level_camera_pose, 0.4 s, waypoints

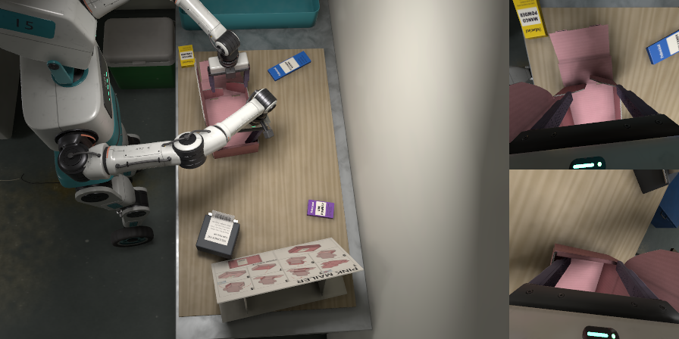R -13 1541 661, -37 91 -19, -86 -41 -30, 111. L -32 1518 883, 1 100 0, 98 -1 20, 108. Base. Camera 1616, 4 94 35, 100 -4 0
R497885415463591481414459470111 L492880471501600500598499520108 B500500500

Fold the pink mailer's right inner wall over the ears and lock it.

R499890417470594484411466469108 L488878481500600499598500519068
